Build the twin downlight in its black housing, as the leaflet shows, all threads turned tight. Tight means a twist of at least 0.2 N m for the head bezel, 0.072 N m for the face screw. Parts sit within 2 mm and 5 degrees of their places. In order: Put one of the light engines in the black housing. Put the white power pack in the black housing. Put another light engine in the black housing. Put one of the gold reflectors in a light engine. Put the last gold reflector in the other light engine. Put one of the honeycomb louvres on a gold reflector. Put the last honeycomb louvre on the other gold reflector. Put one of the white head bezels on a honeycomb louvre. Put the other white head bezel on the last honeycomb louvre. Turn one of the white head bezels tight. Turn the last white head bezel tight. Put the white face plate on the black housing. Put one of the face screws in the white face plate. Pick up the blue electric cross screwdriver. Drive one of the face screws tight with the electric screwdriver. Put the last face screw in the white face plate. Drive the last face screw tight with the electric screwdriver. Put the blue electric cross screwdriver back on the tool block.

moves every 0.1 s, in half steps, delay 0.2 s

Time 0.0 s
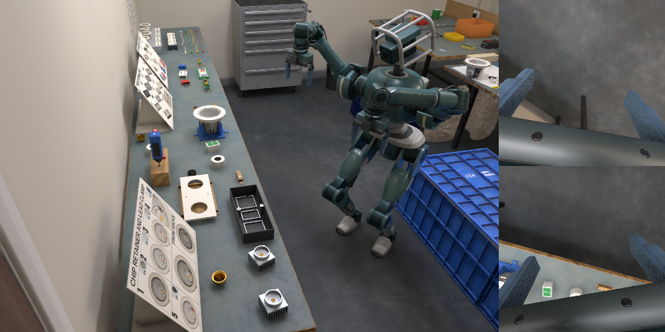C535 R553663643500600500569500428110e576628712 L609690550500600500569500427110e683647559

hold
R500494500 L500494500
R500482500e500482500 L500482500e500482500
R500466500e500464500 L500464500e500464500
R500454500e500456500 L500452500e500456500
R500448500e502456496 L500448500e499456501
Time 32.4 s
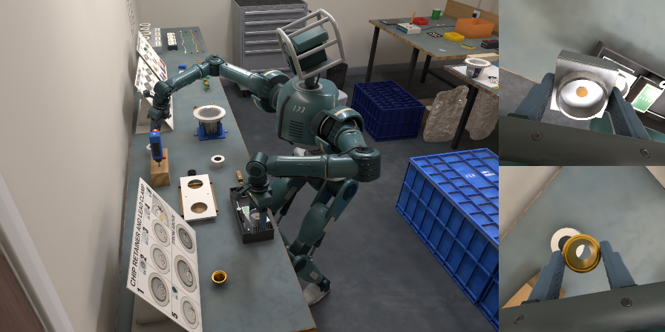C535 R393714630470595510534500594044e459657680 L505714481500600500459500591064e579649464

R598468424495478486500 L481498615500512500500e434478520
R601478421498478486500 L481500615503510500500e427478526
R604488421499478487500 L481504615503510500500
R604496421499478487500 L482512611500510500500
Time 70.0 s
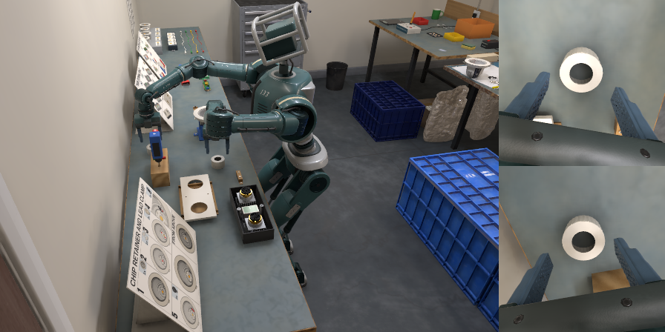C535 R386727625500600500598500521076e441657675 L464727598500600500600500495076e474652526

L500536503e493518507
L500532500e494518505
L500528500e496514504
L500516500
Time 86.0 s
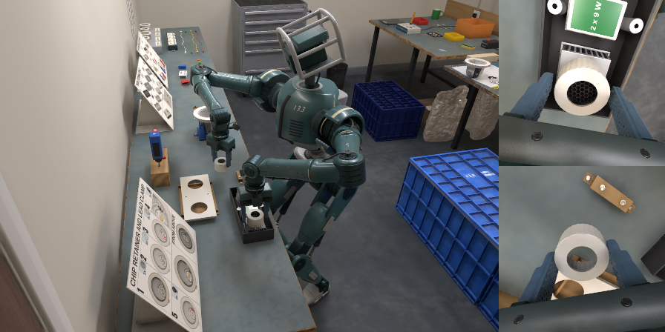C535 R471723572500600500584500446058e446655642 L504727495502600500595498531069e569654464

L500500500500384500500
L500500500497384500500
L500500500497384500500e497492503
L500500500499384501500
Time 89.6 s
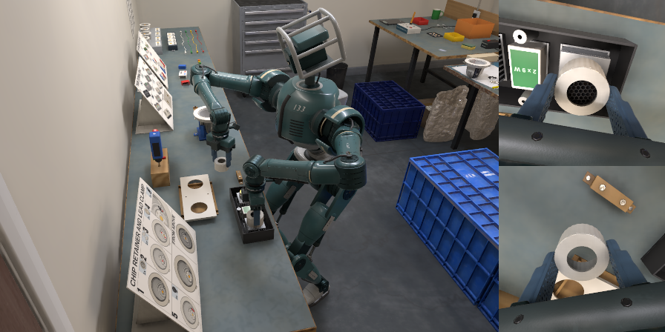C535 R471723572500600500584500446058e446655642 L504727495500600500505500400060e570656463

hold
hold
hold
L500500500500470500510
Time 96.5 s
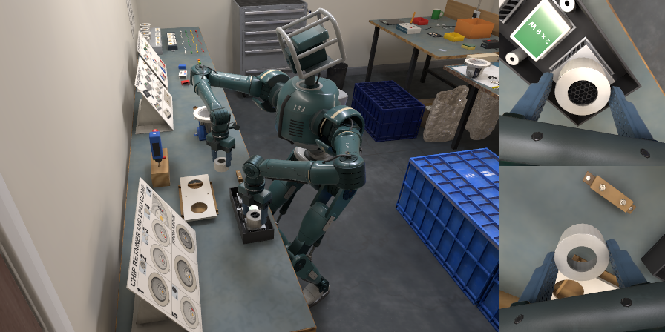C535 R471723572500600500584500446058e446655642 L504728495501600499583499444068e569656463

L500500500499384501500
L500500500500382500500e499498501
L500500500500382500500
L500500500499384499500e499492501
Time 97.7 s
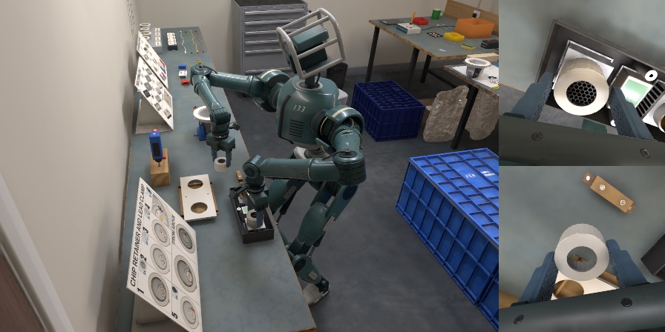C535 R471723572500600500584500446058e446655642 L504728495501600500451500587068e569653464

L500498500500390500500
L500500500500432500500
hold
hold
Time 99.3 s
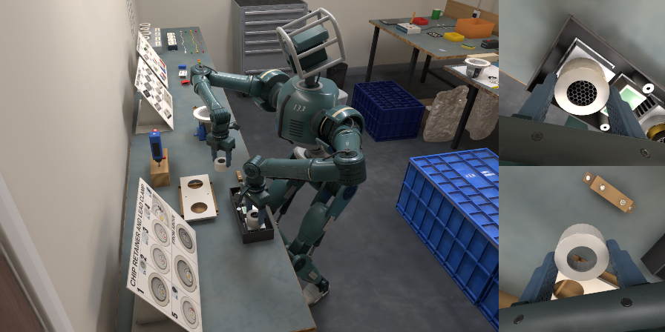C535 R471723572500600500584500446058e446655642 L504728495501600500451501587059e569653464

L499502501501612501500e500504500
L500502500501610501500
L500502500503610500500
L500502500503610500500e501504499
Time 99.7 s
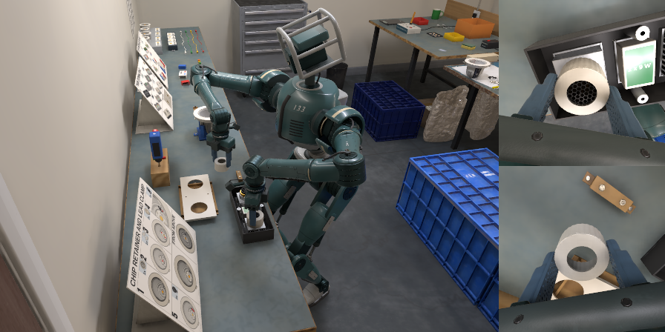C535 R471723572500600500584500446058e446655642 L504728495501600499533500594059e569654464

L499502501503610500500
L499502501501612499500
L500502500501612499500
L500502500503610500500e499500501
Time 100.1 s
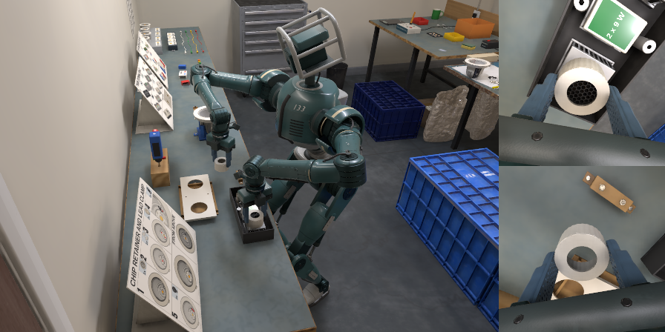C535 R471723572500600500584500446058e446655642 L504728495500600500592500538059e569655464

L500502500503610500500
L500502500501612499500
L500502500500608500500
L500502500500592500500
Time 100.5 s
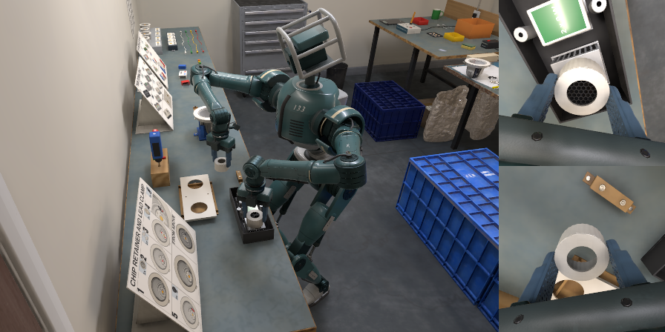C535 R471723572500600500584500446058e446655642 L504728495500600500590500456059e570655463

L500502500500576500500e500498500
L500502500500570500500
L500502500500568500500
L500502500500562500500
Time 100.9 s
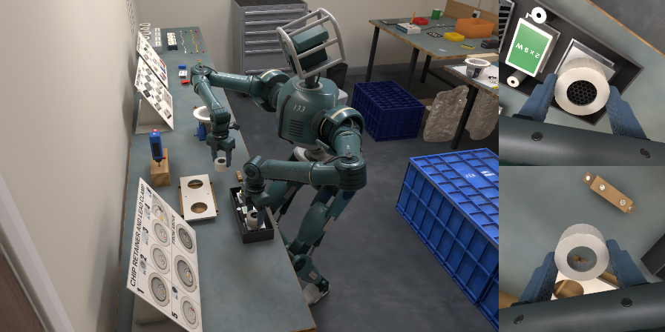C535 R471723572500600500584500446058e446655642 L504728495500600500544500410059e570657463

L500502500500552500500
L500502500500534500500
hold
hold
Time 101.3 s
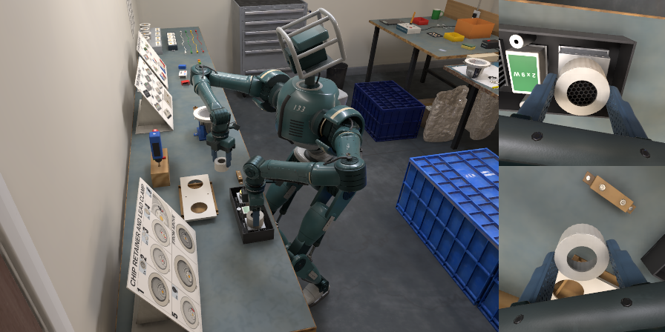C535 R471723572500600500584500446058e446655642 L504728495500600500505500400060e570657463

L500500500500502500510
L500500500500502500508
hold
hold
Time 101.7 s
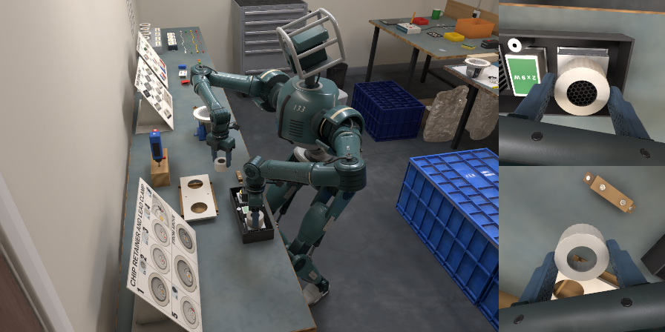C535 R471723572500600500584500446058e446655642 L504728495500600500503500400068e570657463

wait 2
R515486478 L503472497500498500500
R530470453 L510442493500490500500e518474502
R543458428 L529424484500474500500e541468500
R552458415 L548414475500458500500
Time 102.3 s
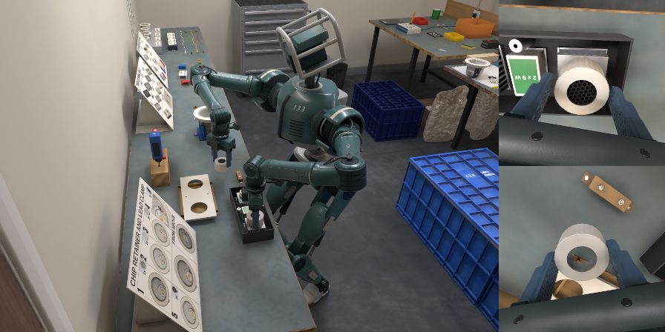C535 R472722570500600500584500446058e446654640 L504726495500600500503500400068e571657463

R560466405 L557408470500450500500
R563480402 L559408470501448499500
R563500402e537496393 L557408470501448499500
R558520409e541508400 L554414473499450499500
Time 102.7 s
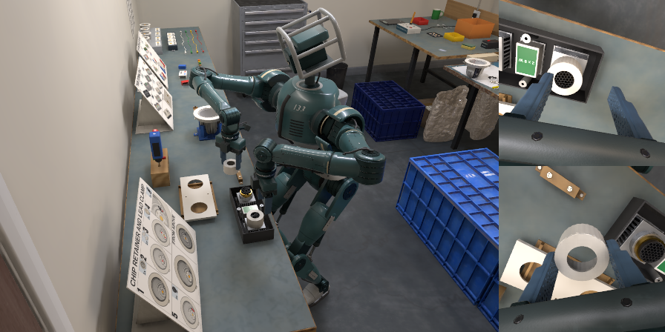C535 R483714552500600500584501446058e449649618 L513707490500600500530500405068e583651463

R541530433e533516426 L544430477499460499500
R523534460e519518458 L531450483501472499500
R508522482 L515474492501486499500
L504492499499496499500
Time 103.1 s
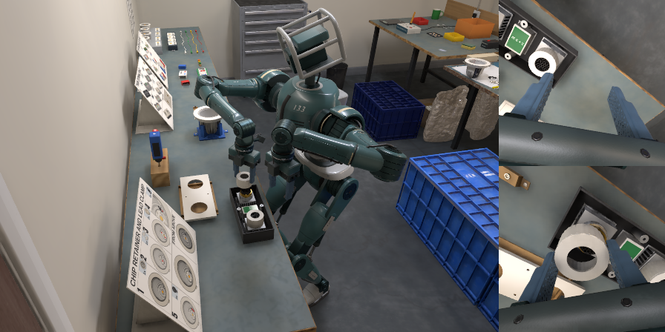C535 R496716534500600501584501446058e457651597 L525689484500600500562500421068e596650465

hold
hold
hold
R500504500
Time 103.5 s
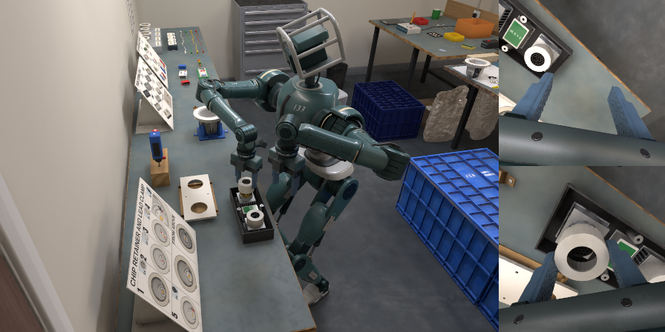C535 R497719531500600500584500446058e458652595 L527685483500600500567500426068e597649465

R500510500
R500512500
R499510499
R499510499
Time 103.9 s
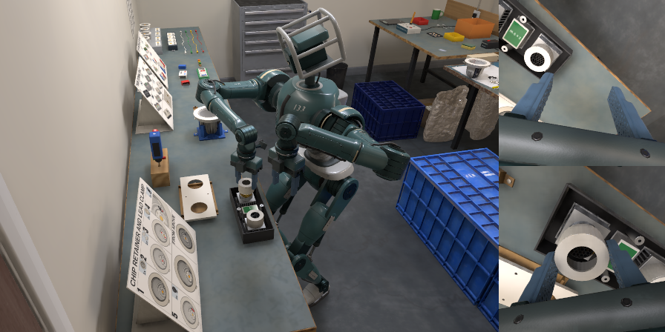C535 R497721531500600500584500446058e458653595 L527685483500600500567500425068e597649465

R500510500
R500510500
R500510500
R500510500
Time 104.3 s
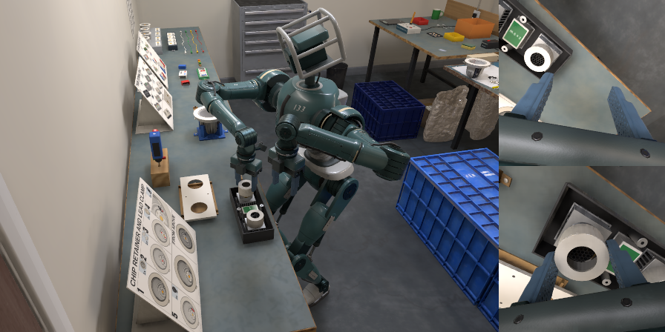C535 R497723531500600500584500446058e458654594 L527685483500600500567500425068e597649465

R499510501
R499510501
R499514501
R500500500
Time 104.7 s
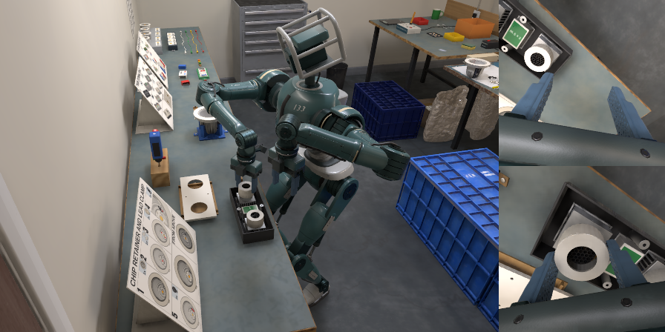C535 R497724531500600500584500446058e458655594 L527685483500600500567500425068e597649465

hold
hold
hold
hold
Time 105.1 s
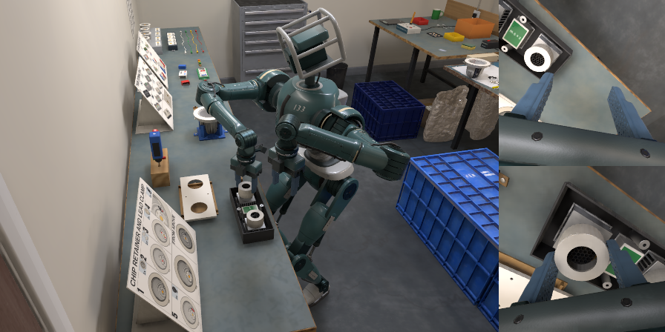C535 R497724531500600500584500446058e458655594 L527685483500600500567500425068e597649465

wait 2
R500504500
R499508499
R499508499
R500508500
R500508500
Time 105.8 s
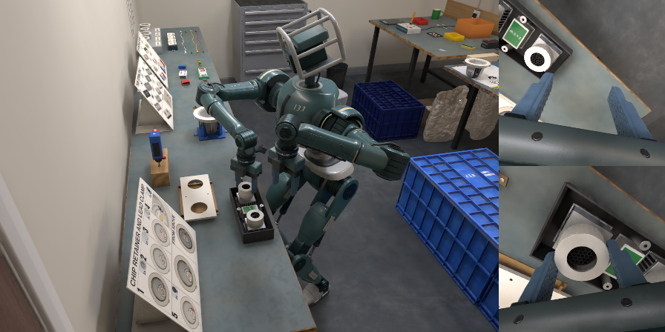C535 R497725531500600500584500446058e458655594 L527685483500600500567500425068e597649465

R500508500
hold
R500504500
R500504500500500500500
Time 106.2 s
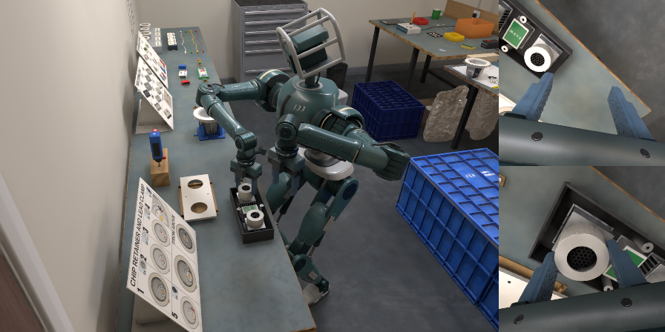C535 R497727531500600500584500446058e458656594 L527685483500600500567500425068e597649465

hold
R500504500500504500500
R500504500500528500500
R500504500500558500500
R500504500500586500500
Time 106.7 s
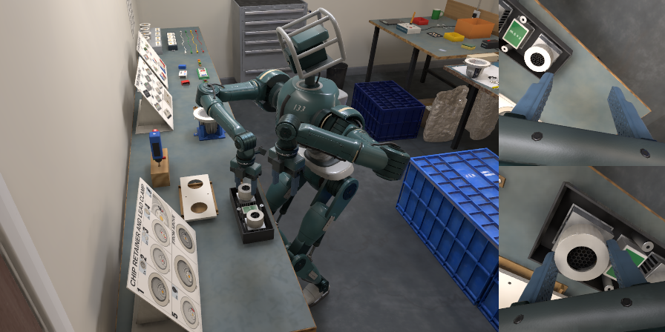C535 R497727531501600500582500443058e458656594 L527685483500600500567500425068e597649465

R500504500500604500500
R500504500500612500500
R500504500501614499500e503486500
R500504500501614499500
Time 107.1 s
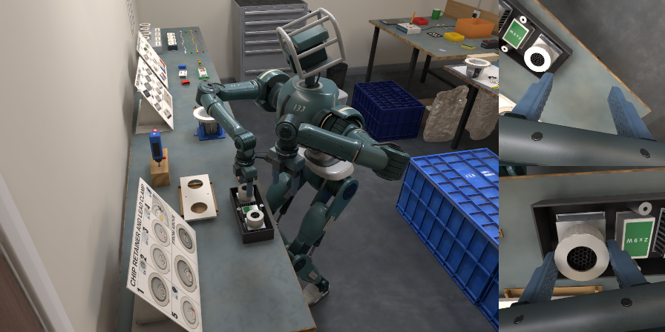C535 R497727531501600500528500404058e458655594 L527685483500600500567500425068e597649465

R501504501501614499500
R500504503501614499500
R501504501501612499500
R501504501501612499500e506484497
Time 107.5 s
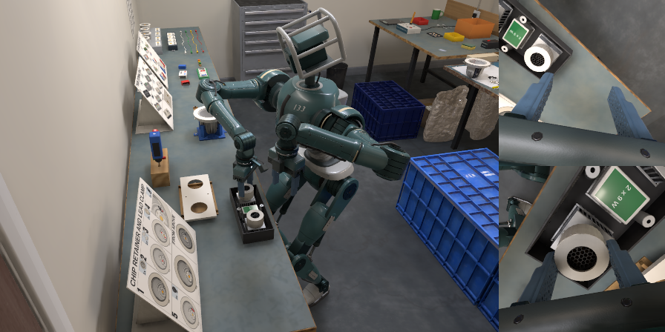C535 R497727531501600499446500416058e459652594 L527685483500600500567500425068e597649465

R501504501501614499500
R501504501500614497500
R501504501500614497500e507480499
R501504501502614496500
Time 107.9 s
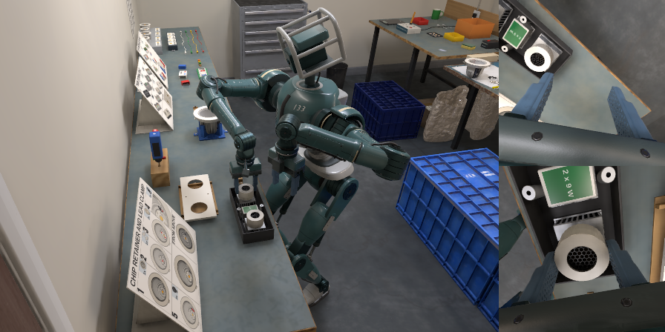C535 R496727531501600499401501485058e460649594 L527685483500600500567500425068e597649465

R501504501500614497500
R501504501500614497500
R501504501500614497500e514476495
R503504500500614497500
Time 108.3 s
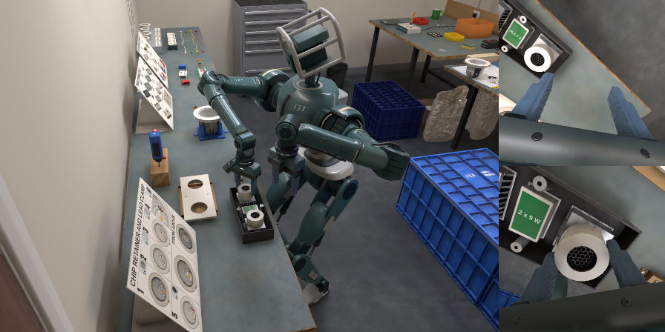C535 R496727531501600498424502565058e462644593 L527685483500600500567500425068e597649465

R503504500500614497500
R501504499500614497500
R501504499500608497500
R501504499499576499500
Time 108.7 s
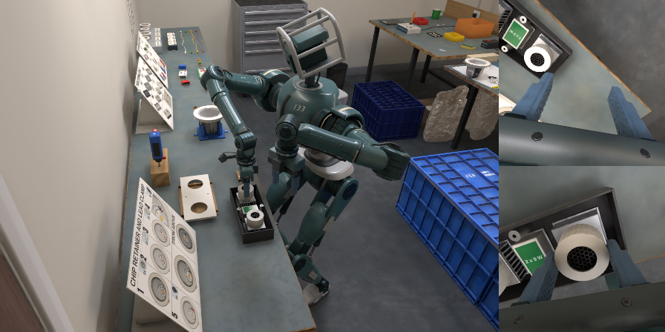C535 R496727531500600499500501600058e466638592 L527685483500600500567500425068e597649465

R501504499499542499500
R501502499499526499500
R500502500497524500500
R500502500497524500500
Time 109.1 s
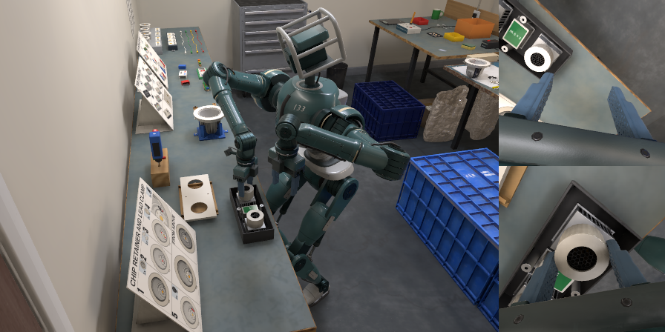C535 R496727531500600499547500588058e468635591 L527685483500600500567500425068e597649465

R501504499499522499500
hold
R501502499499504501500
hold
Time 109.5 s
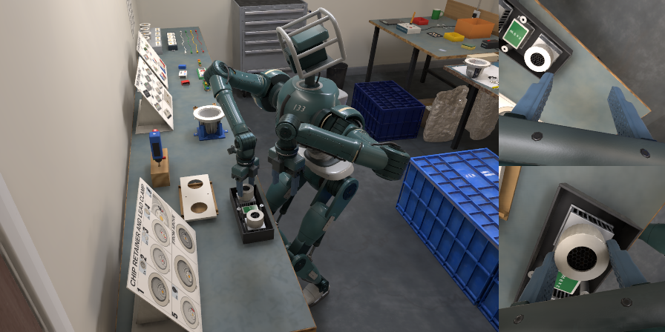C535 R496727531501600499561500579058e469634591 L527685483500600500567500425068e597649465

hold
R500500500500500500500
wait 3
R500502500497472500510
R500504500497440500500
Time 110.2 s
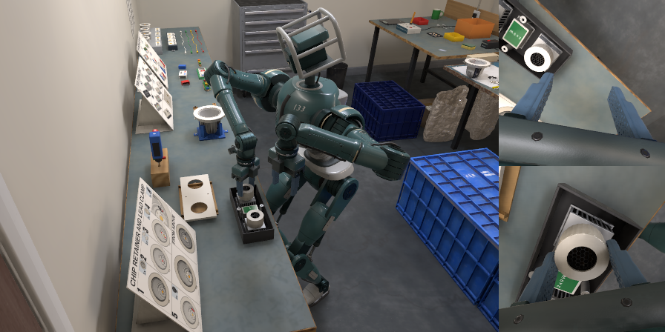C535 R497727531500600499561501579058e470633591 L527685483500600500567500425068e597649465

R500504500499412499500
R500500500499394501500
R500500500499388501500
R501500499499386501500
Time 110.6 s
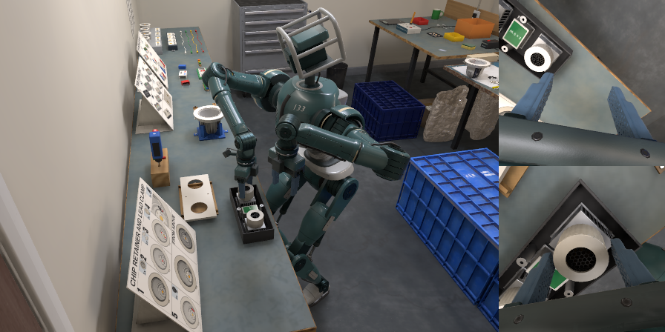C535 R497728531501600498525502597068e467637592 L527685483500600500567500425068e597649465

R500500500497386500500
R500500500497386500500
R500502500499386501500
R500502500499386501500
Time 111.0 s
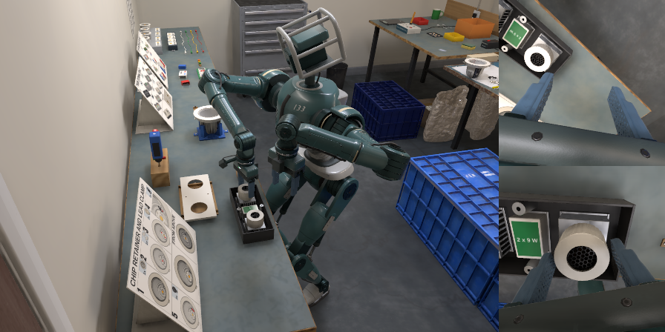C535 R497727531502600497442503582068e462643594 L527685483500600500567500425068e597649465

R500500500499386501500e494518500
R500500500499386501500
R500500500499386501500
R499500501499386501500
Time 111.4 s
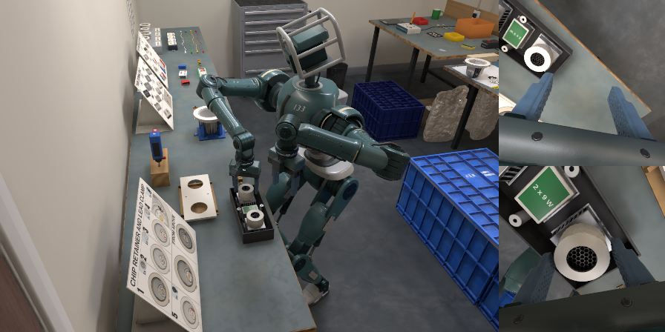C535 R497728531503600498400503509068e460648594 L527685483500600500567500425068e597649465

R500500500499386501500
R500500500499386501500
R500500500497386500500e497512500
R499500501497386500500
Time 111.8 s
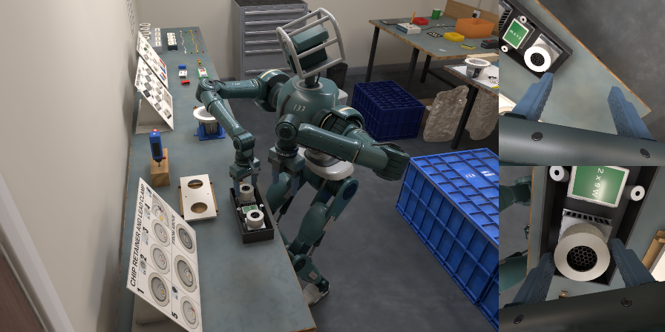C535 R497727531503600499429502429068e459653594 L527685483500600500567500425068e597649465

R501500501497386500500
R500502500499386501500
R500502500499386501500
R500500500497390500500e499504501
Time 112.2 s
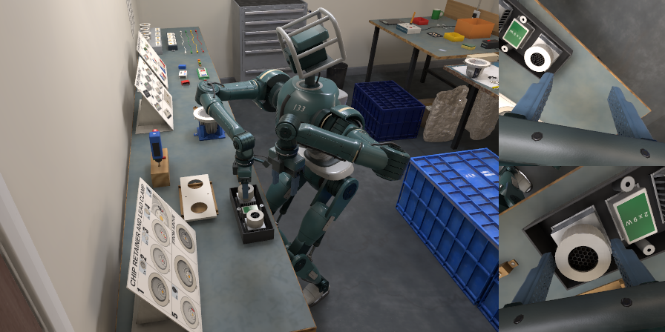C535 R497727531503600499508499400068e458656595 L527685483500600500567500425068e597649465

R499500501497406500500
R500500500499432501483
R500500500500488500500
R500500500500546500500
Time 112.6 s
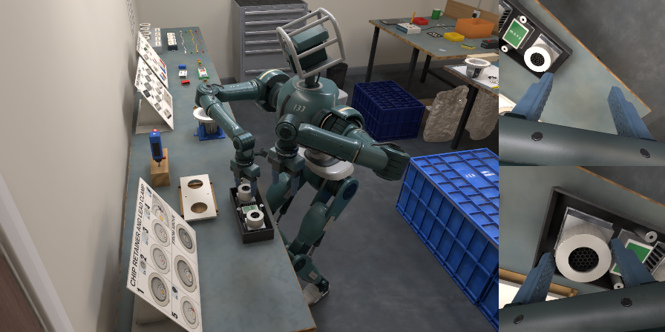C535 R496728531503600499578497437068e457657595 L527685483500600500567500425068e597649465

R499502501503586500500
R499502501503608500500
R499502501503616500500
R499502501503618500504e503484500
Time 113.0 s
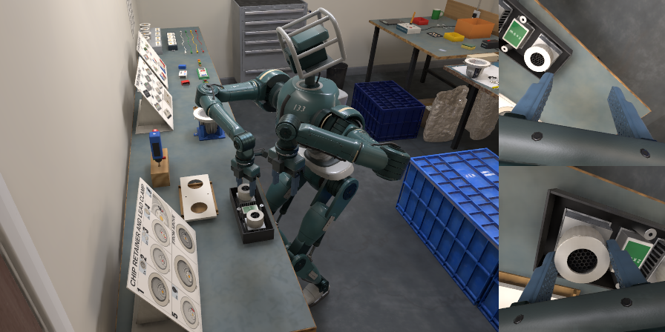C535 R497728531503600499561498421059e457657595 L527685483500600500567500425068e597649465

R499502501503618500500
R499502501504618499500
R499502501503618497500
R500504503501618499500e506482497
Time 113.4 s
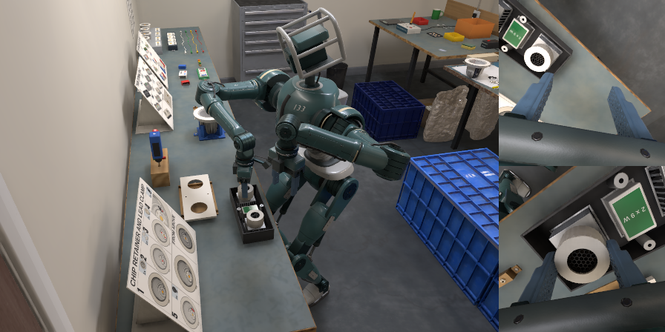C535 R497728531502600499478499403058e458654595 L527685483500600500567500425068e597649465

R501504504503616500500
R501504504504616499500
R501502504504618496500
R501502504504618496500
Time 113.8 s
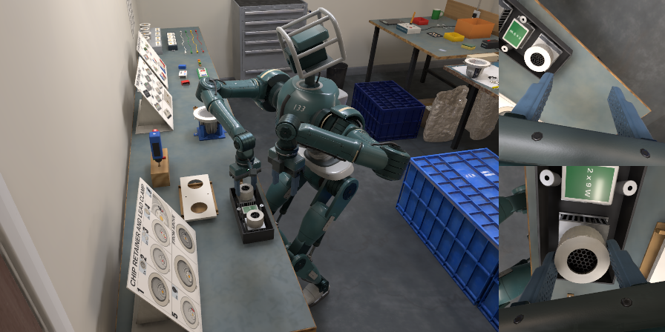C535 R496728531501600498410500456058e459651594 L527685483500600500567500425068e597649465

R503504503503616497500e510478496
R503504503503616497500
R504502502503618497500
R503502500503618497500
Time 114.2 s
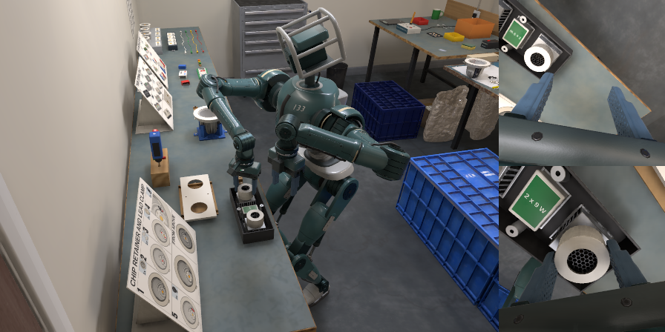C535 R496728531501600499409502542059e461647594 L527685483500600500567500425068e597649465

R503502500503616497500
R503502500501616499500
R501500501501618499500
R501500501501614499500e520468495
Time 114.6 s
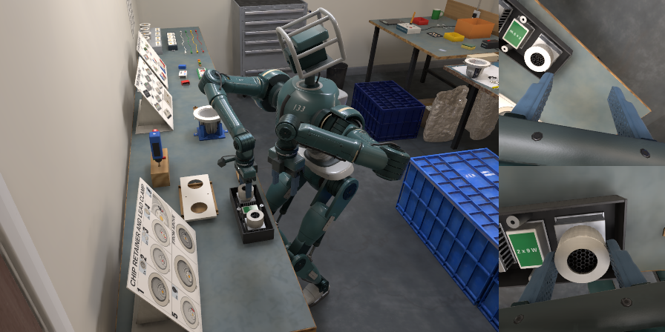C535 R496728531502600500476501597058e464642592 L526685483500600500567500425068e597649465

R503500500500596500500
R501500499500574500500
R500500500501542499500
hold
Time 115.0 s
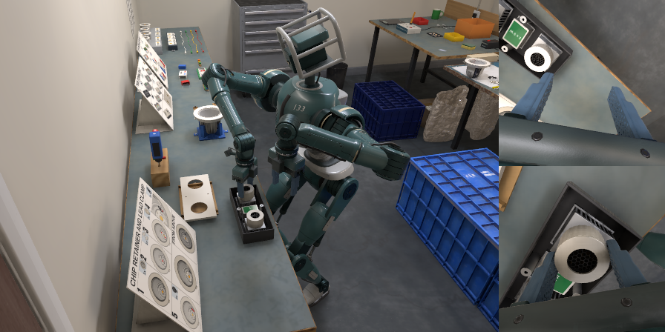C535 R496728531502600499555500583058e468636591 L527685483500600500567500425068e597649465

R500500500500502500500
hold
hold
R500500500500470500510
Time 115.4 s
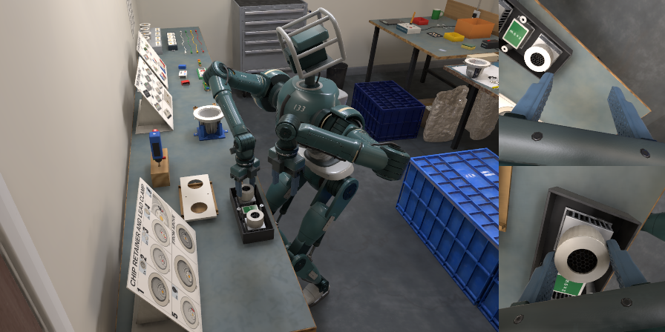C535 R497728531502600499570499571058e469634591 L527685483500600500567500425068e597649465

R500500500500438500500
R500500500500412500500
R500500500500394500500
R500500500501384501500
